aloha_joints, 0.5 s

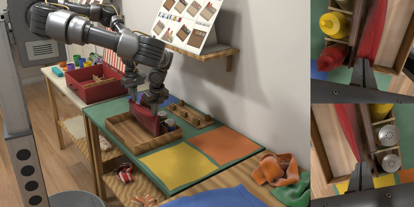R joints 73 39 -103 95 -59 -7 45, 481 -241 152, -3 20 -98, 99 14 0, 2. L joints 79 -8 -116 79 -59 -7 -84, 453 -55 152, 1 -8 -100, -99 -15 0, 2. Torso joints 919. Base. Camera -45 -1450 842, 36 82 -44, 91 -42 -3
[1.380, -0.146, -2.026, 1.374, -1.033, -0.115, -1.464, 0.02, 1.267, 0.680, -1.790, 1.659, -1.028, -0.128, 0.782, 0.02, 0.919, 0.000, 0.000, 0.000]

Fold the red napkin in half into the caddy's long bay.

[1.357, -0.154, -2.042, 1.339, -1.016, -0.117, -1.486, 0.00, 1.244, 0.669, -1.795, 1.626, -1.008, -0.134, 0.758, 0.01, 0.919, 0.000, 0.000, 0.000]
